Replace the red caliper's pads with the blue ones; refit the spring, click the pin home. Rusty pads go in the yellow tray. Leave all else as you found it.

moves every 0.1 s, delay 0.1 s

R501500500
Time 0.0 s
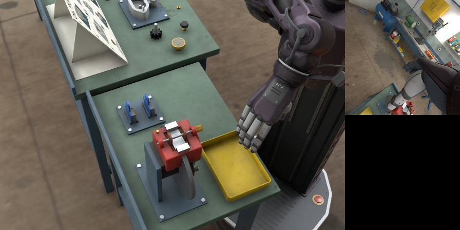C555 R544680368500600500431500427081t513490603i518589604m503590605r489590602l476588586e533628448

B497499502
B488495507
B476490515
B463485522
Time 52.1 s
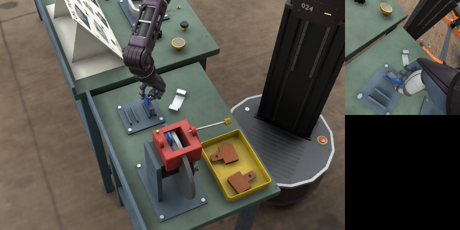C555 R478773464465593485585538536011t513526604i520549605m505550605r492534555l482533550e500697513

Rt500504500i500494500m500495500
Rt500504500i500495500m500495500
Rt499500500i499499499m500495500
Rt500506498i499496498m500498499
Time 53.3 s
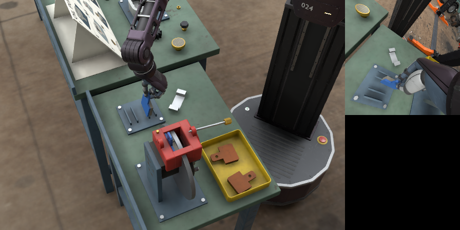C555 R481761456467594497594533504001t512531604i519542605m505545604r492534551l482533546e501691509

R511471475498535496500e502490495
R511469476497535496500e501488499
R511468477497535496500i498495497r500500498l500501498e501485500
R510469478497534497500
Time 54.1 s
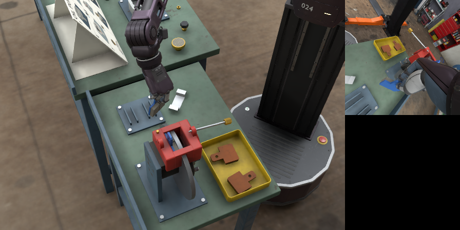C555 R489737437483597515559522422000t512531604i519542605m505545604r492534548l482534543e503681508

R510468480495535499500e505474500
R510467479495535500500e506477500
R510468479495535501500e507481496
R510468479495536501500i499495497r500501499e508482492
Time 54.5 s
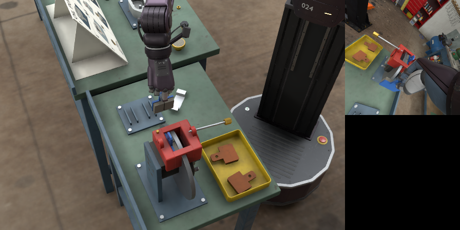C555 R493723427492599515508515402000t512531604i520542605m505545604r491535547l482535543e505670508

R511468478496536501500
R512468477496535502500
R512470476496535503500e519482476
R513473474496536503500e524485470
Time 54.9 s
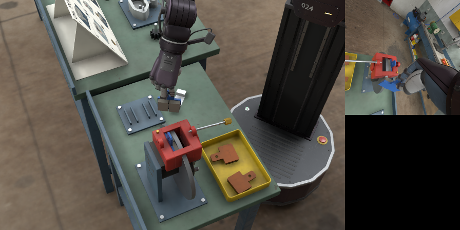C555 R497710417496599512458509410000t512531604i520542605m505545604r491536547l482535543e512661500

R513480472497535503500e530487462
R514486470497535504500e537491456
R515499471498534504500e538502454
R513512475498531504500e535513455
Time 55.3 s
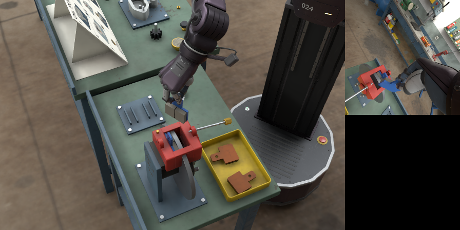C555 R502705405497599510419503441000t512531604i520542605m505545605r491536547l482535543e526658483

R509520483499522503500e525516469
R505521492499513502500
R502513499
hold
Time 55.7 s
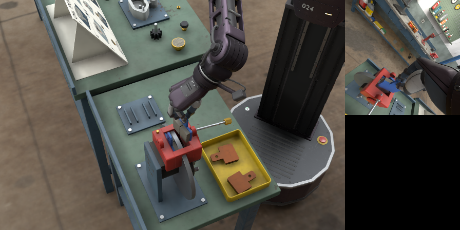C555 R504713400496599510408500461000t512531604i520542605m505545605r491536547l482535543e533663474

hold
hold
hold
hold
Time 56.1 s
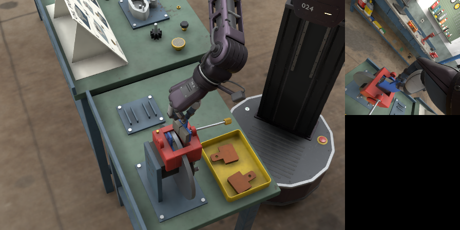C555 R504713400496599510408500461000t512531604i520542605m505545605r491536547l482535543e533663474

hold
R502500500501505501500
R501502500501510502500
R502504500501512502500
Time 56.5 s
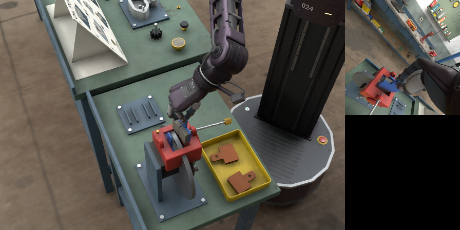C555 R504713400496599510406500465000t512531604i520542605m505545605r491536547l482535543e534664473

R501504500501512501500
R501504501501508501500
R502505501501504501500
R503504501
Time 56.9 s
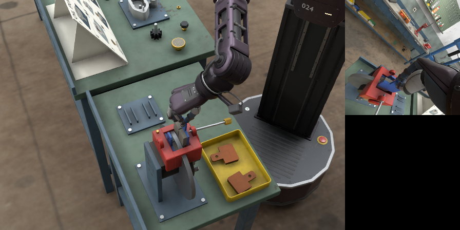C555 R504716400496599513402499479000t512531604i520542605m505545605r491536547l482535543e538669468

R504503500
R504502501499500500500t505514495i498495497
R504503502498500499500
R502503503497500499500
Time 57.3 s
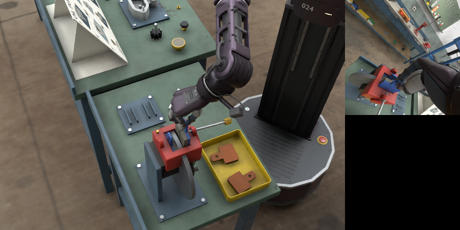C555 R505718400497599512402499479000t513531604i520542605m505545604r491536547l482535543e537669468

R501505504496500498500
R500506504496500498500
R500507504496500498500
R500509504496500499500
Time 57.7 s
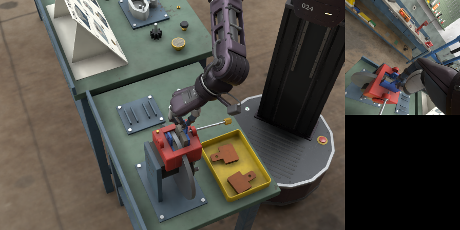C555 R504721401499600507402500479000t513531604i520542605m505545604r491536547l482535543e534667471

R500511504497500499500
R500513502
R501515501
R501513500
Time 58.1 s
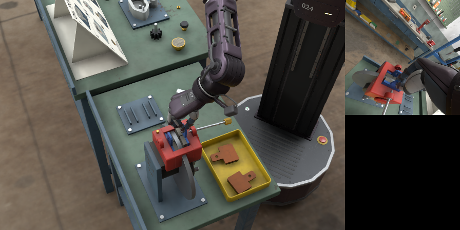C555 R504727402500600503402501479000t513531604i520542605m505545605r491536547l482535543e530669473

R501510501
R502505501
hold
R501501500
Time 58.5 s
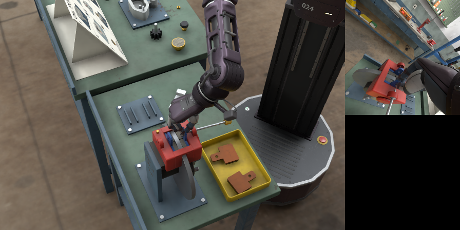C555 R504729402500600503402501479000t513530604i520542605m505545604r491536547l482535543e530670473

hold
R501499500
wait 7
Rt504514495i499497498m500495498
Rt502507498i499498499m500498499
R502501500t500499500i500501500m500501500
R502502500t500497500i500502501m500502500
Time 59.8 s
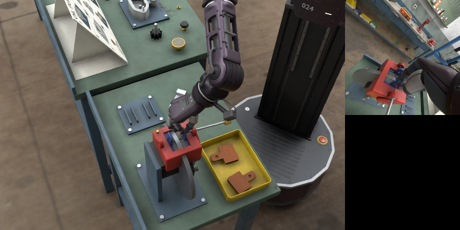C555 R504729402500600503402501479001t513530604i520542605m505545605r491536547l482535543e530670472

Rt500496500i500505501m500505500
Rt501489500i500517500m500512500r500500501l500499502
Rt501479499i501530498m500520500r500499503l500498503
Rt500484500i500523499m500517501r500497504l501498505
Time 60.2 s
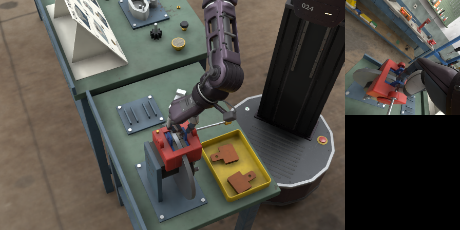C555 R504730402500600504402501479015t512523604i520550607m505553605r491536547l482535544e530671472

Rt500485500i500514499r500499505l500500503
Rt499483501m500509501l500500503
Rt498482501i500506500m500506500r500500503
Rt498481501i501507500
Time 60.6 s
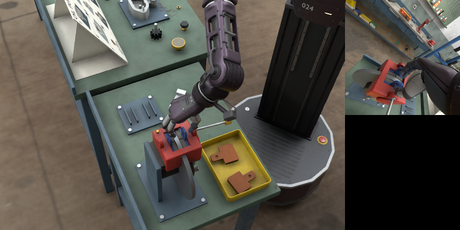C555 R504729402500600503402501479033t514519603i519564605m505566605r491534553l481534548e530670472

Rt498479500r500500502l501500501
R502502500t497478500i501508500r500500502
Rt497477500i501509500m501503501
Rt496476499i501510500m501503501
Rt496476499i501511500l500499501
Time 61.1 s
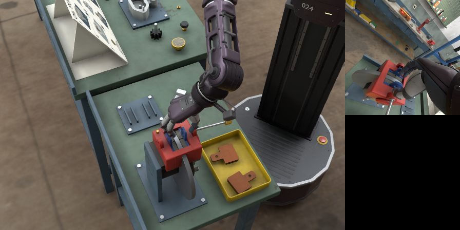C555 R503729402500600503402501480036t514517604i519564605m505568605r492534555l482533549e530670472

Rt496474498i502512500
Rt495473498
R504499503500498500500t495472498i502513500
R504492508500497500500t495472497i502514500
R504496523500493500500t494472496i502513499
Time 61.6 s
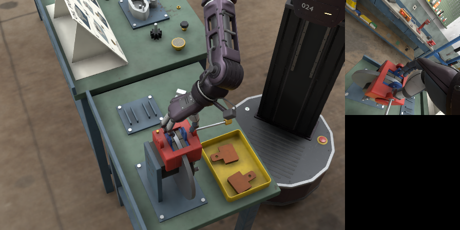C555 R504728403500600503403501478060t511497604i521570605m506570606r492534556l482532550e529668474

R502507541500487500500t499504500i501508499m500499500
R503522554500483499500t502518502i499498500m500498500
R505529557500482499500t503520503i499492501e457507554
R506532555500482499500i499491501e458522555
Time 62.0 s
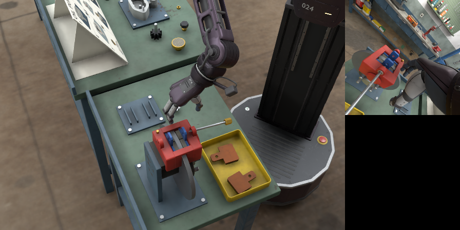C555 R505735423499600502410500457054t511505604i521574605m506569606r492534556l482532550e514665494

R505533553500482500500t501506500e463530556
R505535553500482499500i499497500e469536557
R505536553499481499500e474542563
R504536553499481499500e482545565
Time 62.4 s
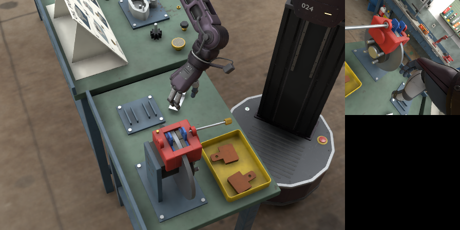C555 R507749444499600501424500435045t512511604i520568605m506568606r492534556l482532550e501679518

R502537552500482500500e490542566
R500537551500483500500e499533562
R500539550500482500500
R498539548500482499500
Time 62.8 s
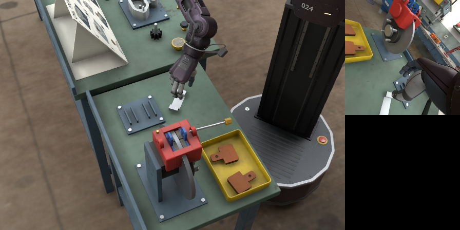C555 R507765466499600500444500417045t512511604i520568605m506568606r492534556l482532550e499694544

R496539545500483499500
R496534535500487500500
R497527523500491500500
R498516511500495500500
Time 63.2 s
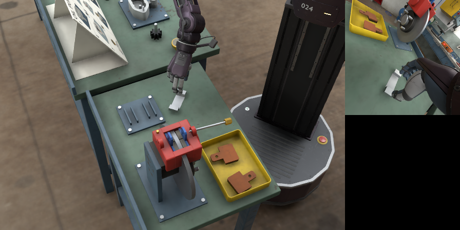C555 R505780481500600500462500408045t512511604i520568605m506568606r492534556l482532550e503698557

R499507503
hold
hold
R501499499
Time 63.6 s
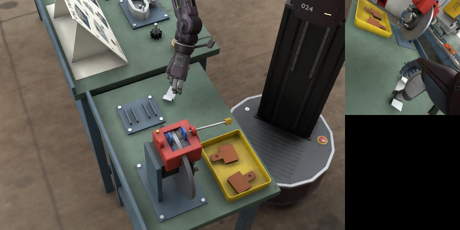C555 R505782482500600500463500407045t512511604i520568605m506568606r492534556l482532550e503698558

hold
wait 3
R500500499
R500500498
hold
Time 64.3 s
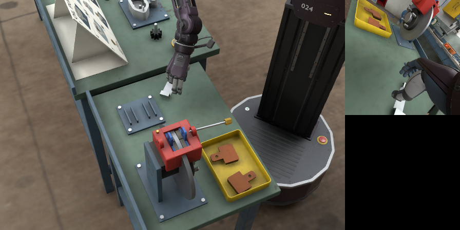C555 R505781482500600500463500407045t512511604i520568605m506568606r492534556l482532550e503698557

hold
R500499501
R497497508
R493494517
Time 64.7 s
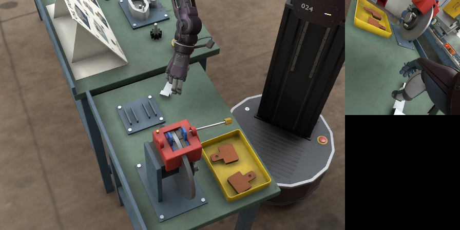C555 R504781483500600500463500407045t512511604i520568605m506568606r492534556l482532550e504698559

R489494528
R486496533500499500500e516497534
R488501528e512496524
R492505519
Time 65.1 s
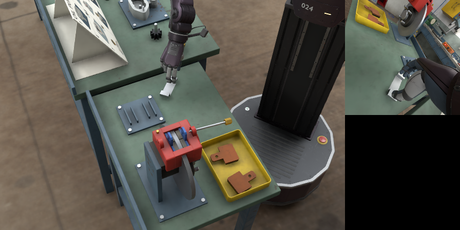C555 R499780495500600500464500407045t512511604i520568605m506568606r492534556l482532550e510697571

R496505508
R499502502
hold
hold
hold
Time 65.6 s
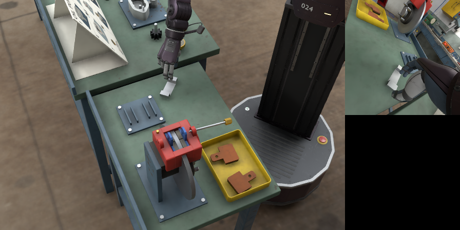C555 R498781498500600500464500407045t512511604i520568605m506568606r492534556l482532550e510697573

R501507499t500504500i500495500m500494500
R501514500
R501518500500500499500t500504500i500495500m500494500
R501517500t500504500i500495500m500494500
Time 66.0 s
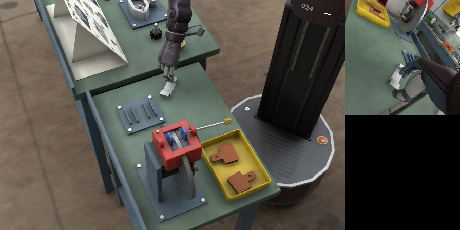C555 R498785498500600500464500407037t513514604i520564605m506563606r492534556l482532550e509697571

R501514500t500504500i500495500m500494500
R501510500t500504500i500495500m500494500
R501505500t500504500i500495500m500494500
R501502499t500504500i500495500m500494500
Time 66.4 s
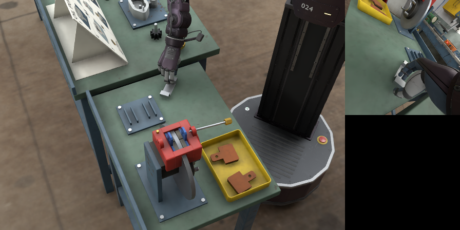C555 R498790498501600500464500407026t513519604i520558605m506556606r492534556l482532550e507699567

Rt500504500i500494500m500494500
Rt500505500i500494500m500494499
Rt500505500i500494500m500494499
Rt500505500i500494500m500494500
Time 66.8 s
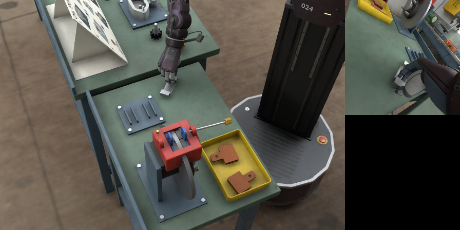C555 R498790498501600500464500407015t513523605i520551606m506550606r492534556l482532550e507699566

Rt500499500i500494500m500499500
Rt500503499i500498499m499498499
Rt501509498i500497499m499497498r500500499l500501499
Rt501515496i499497498m499495497r500500497l501500498
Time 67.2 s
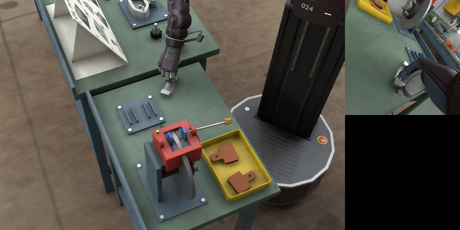C555 R498790498501600500464500407014t513522605i520548606m505548606r492534555l482533550e507699566

Ri499496498
Ri499494498m500494497l501500498
R501497499m500493497r500500498l501500498
R502488496501499501500r500500498
